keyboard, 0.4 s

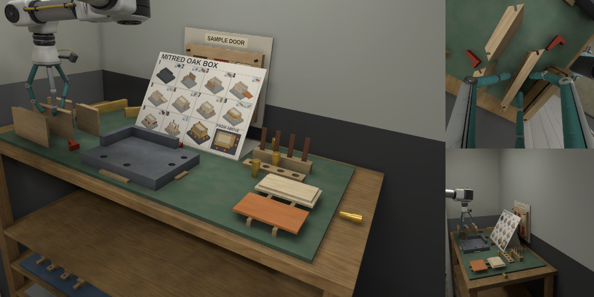R -524 357 1077, 0 100 0, -45 0 -89, 50, tips 0 -31 200, 27 16 200, -27 16 200. Base. Camera 456, 3 39 92, 100 -8 0

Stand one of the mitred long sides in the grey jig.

> d1 f8 x1
